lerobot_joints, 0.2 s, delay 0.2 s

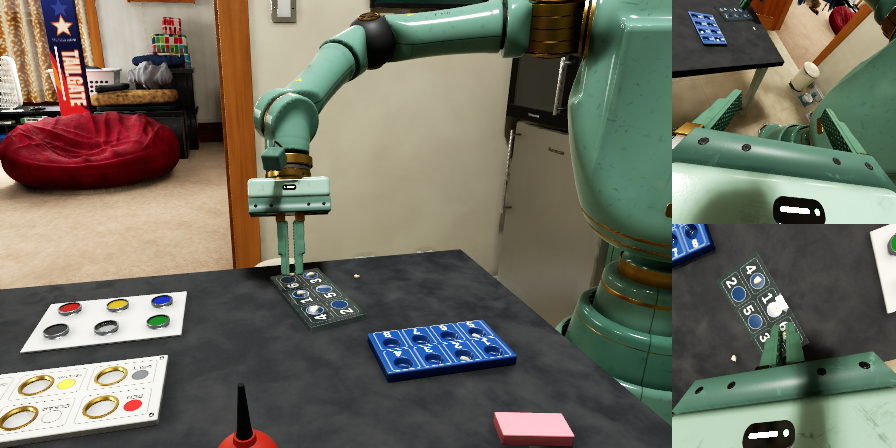R joints 86 74 -99 77 -86 55 -55, 534 -502 34, 36 24 -90, 55 -84 0, 7. L joints 54 53 -41 127 -87 76 -46, 368 82 231, -16 -86 -48, -96 3 28, 110. Torso joints 281. Camera 1065 -176 319, -85 -41 -34, -44 90 0
{"right_j1.pos": 86.3, "right_j2.pos": 74.2, "right_j3.pos": -98.6, "right_j4.pos": 76.9, "right_j5.pos": -85.7, "right_j6.pos": 54.7, "right_j7.pos": -54.7, "right_grip.pos": 6, "left_j1.pos": 54.2, "left_j2.pos": 52.9, "left_j3.pos": -41.4, "left_j4.pos": 126.5, "left_j5.pos": -87.2, "left_j6.pos": 76.1, "left_j7.pos": -45.8, "left_grip.pos": 100, "t1.pos": 280.8}

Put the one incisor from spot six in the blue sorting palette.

{"right_j1.pos": 92.9, "right_j2.pos": 72.0, "right_j3.pos": -103.2, "right_j4.pos": 88.7, "right_j5.pos": -98.6, "right_j6.pos": 52.8, "right_j7.pos": -29.7, "right_grip.pos": 7, "left_j1.pos": 54.2, "left_j2.pos": 52.9, "left_j3.pos": -41.4, "left_j4.pos": 126.5, "left_j5.pos": -87.2, "left_j6.pos": 76.1, "left_j7.pos": -45.8, "left_grip.pos": 100, "t1.pos": 280.8}
